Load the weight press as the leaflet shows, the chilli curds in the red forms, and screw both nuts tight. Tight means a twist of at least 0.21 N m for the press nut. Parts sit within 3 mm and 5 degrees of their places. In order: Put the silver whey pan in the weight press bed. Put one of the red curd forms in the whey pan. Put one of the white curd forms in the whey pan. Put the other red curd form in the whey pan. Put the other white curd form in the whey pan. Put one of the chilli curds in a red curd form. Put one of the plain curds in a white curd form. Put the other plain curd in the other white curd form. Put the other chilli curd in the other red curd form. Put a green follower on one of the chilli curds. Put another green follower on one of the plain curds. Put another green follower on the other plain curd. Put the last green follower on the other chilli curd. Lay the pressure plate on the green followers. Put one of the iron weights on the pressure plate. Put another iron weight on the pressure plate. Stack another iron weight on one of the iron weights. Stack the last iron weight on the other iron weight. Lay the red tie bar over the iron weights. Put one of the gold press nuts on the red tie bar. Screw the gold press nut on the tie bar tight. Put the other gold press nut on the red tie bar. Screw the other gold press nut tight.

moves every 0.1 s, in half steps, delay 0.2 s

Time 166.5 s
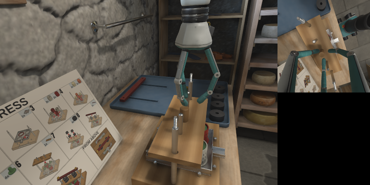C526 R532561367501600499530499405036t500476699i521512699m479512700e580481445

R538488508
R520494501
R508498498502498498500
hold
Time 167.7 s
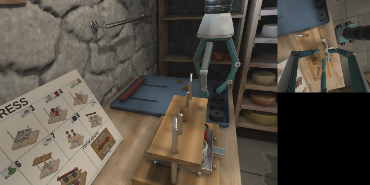C526 R547558374502600501539500408037t500475700i521512699m478512699e593481456

B469445500
B470447500
B473453500
B477462500
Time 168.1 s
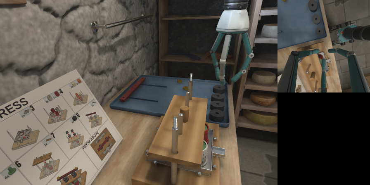C526 R568558394501600499539499408037t500475700i521512699m478512699e612481474

B484474500
B492487500
hold
hold
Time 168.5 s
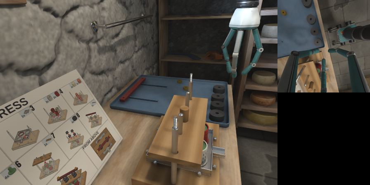C526 R579558404501600499540499408037t500475700i521512699m478512699e620480481

hold
R504496500
hold
hold
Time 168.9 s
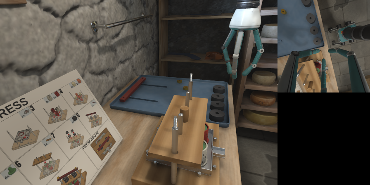C526 R577558401501600500540500408037t500475700i521512699m478512699e620480481

hold
hold
hold
hold
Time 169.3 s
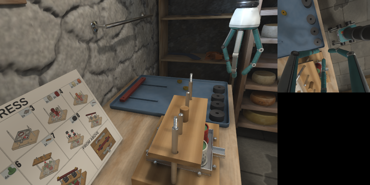C526 R578558403501600500540499408037t500475700i521512699m478512699e622480482

R504508508500498500500t500497500i503502500m497502500
R507518524500492500500t500491500i508504500m493504500
R511536549500482500500t500486500i512507500m488507500
R514550567500472500500t500488500i511506500m490506500
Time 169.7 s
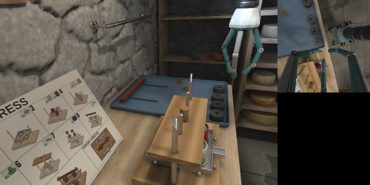C526 R578559404501600500540499409044t500471700i525514699m475514699e622481483

R517560581500462502500i506504500
R517564585500456502500
R519564585502454502500
R517562581502452502500e574534540
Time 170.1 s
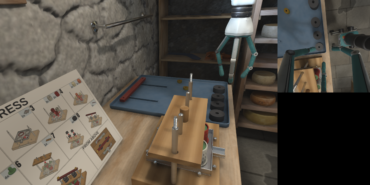C526 R580568416501600499556499417067t500460700i534520699m466520699e632488490

R517562579502452502500e568530532
R515562579502452502500
R517564579502454500500
R517568579500454500500
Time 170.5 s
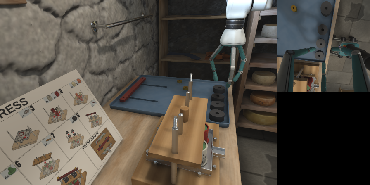C526 R582578429500600500576500435067t500460700i534520699m466520699e643493496

R517570581500454500500
R517574579500458502500
R514568565502466502500
R511556547502478502500
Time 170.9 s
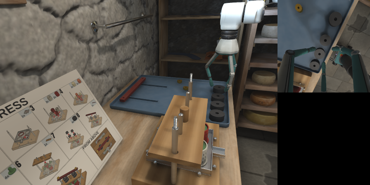C526 R585590442501600500590499456067t500460700i534520699m466520699e653498500

R506538526
R503522510
R502510502500498500500
hold
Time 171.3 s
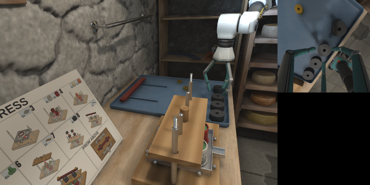C526 R586598449500600500594500465067t500460700i534520699m466520699e657501501

R500498498
hold
hold
hold
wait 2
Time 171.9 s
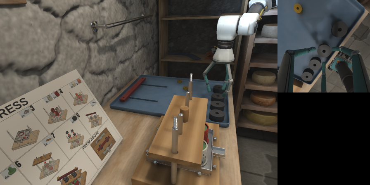C526 R586598449500600500594500465067t500460700i534520699m466520699e657502501

hold
R502508500
R502518500
R502532500e500508500
R502540500
R502540498
R502534498t500503500i498498500m502499500
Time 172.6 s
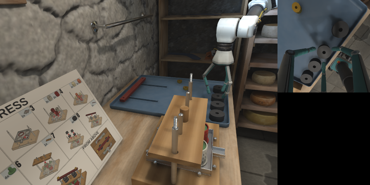C526 R586603449500600500594500465067t500460700i534520699m466520699e657503501

R502524498t500505500i496497500m504498500
Rt500506500
R500506498t500506500i496498500m504498500
Rt500506500i496498500m504498500
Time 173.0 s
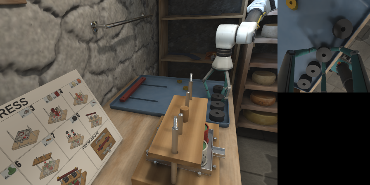C526 R586607449500600500594500465059t500464700i531518700m469518699e656505500

Rt500506500i496498500m504498500
Rt500500499i496497500m504498500
Rt500507498i491495498m508495498
Rt500521494i475485492m524485492
R502488498t500534489i461478484m539477484
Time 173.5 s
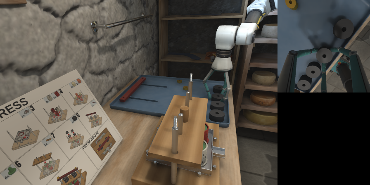C526 R586608449500600500594500465053t500468700i529516700m472517700e656505500

R502470496t500536488i457475481m542476482
R497442486t500534488m542477482
R486414467t500532489i457473481m543477482
R473396442502498500500
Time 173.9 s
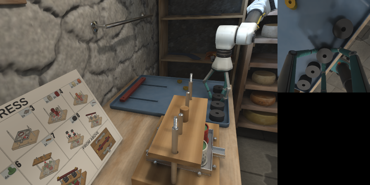C526 R586606449500600500594500465048t500472698i527517699m473515699e656504500

R461394416e431458480
R452400397e412458471
R449410385500498500500e402460462
R447418381e393464450
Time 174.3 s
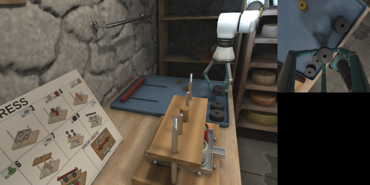C526 R582592440500600500594500466048t500472698i527517699m473516699e647498498

R445426377500498500500e395466446
R443430374i457472480m543477482e392468436
R441434372500498500500e394466428
R441436372e397466420
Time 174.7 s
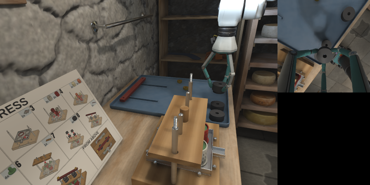C526 R573579422500600501594500467048t500472698i527517699m473516699e629492489

R439438372498498500500t500531490i458473481m543478482e401468412
R437440372e407470408
R435440374498498502500
R433444374
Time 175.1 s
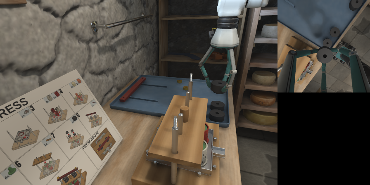C526 R563570402500600501595500467048t500472698i528517699m474516699e612487475

R429446376500498502500
R423448377
R417452381500498500500e433480378
R409458384e439482372
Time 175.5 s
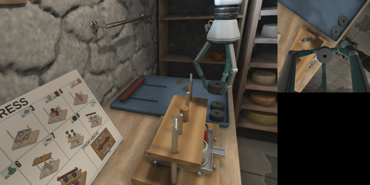C526 R552562382500600500595500468048t500472698i528516699m474516699e599483457

R400464392e446492369
R394474402500498502500e452496363
R389482409
R398492424500498502500
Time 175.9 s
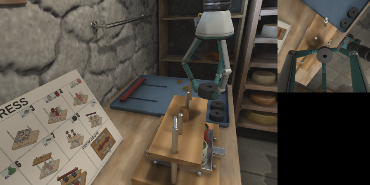C526 R537556364501600500595499469048t500472698i528516699m474516699e590481436

R415494439
R444498459i457474480m543479481
R471502478
R488502491
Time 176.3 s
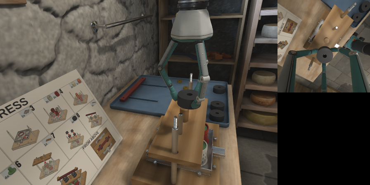C526 R521555352501600500595499470048t500472698i528516699m474516699e586483417

R498504498
hold
hold
hold
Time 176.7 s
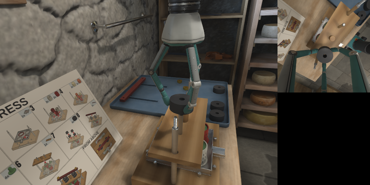C526 R518556350500600500595500470048t500472698i528516699m474517699e585484415

R502496500
hold
Rt500530491i455475480
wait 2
R504496498
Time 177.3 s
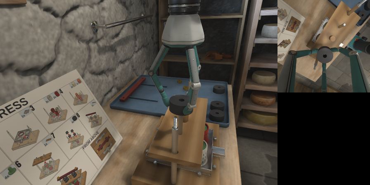C526 R518557351500600500595500470048t500472698i528517699m474517699e585484415

hold
R506496500
hold
R504494500
R502494498
hold
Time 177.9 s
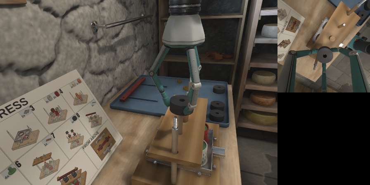C526 R519557351500600500595500470048t500472698i528517699m474517699e585485415

hold
R502498498
R502504496
R502514496
R502526496
